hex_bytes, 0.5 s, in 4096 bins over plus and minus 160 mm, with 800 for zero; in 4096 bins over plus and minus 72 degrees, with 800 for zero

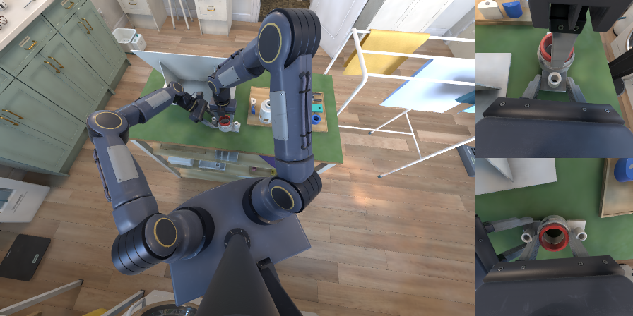R -61 641 471, 0 100 0, 98 0 -18, 58. L -119 679 485, 69 71 -17, -24 0 -97, 51. Base. Camera 698, 0 92 38, 100 0 0

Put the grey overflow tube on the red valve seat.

7FE8027D28027FF8075E58008008008008008009FF800800800
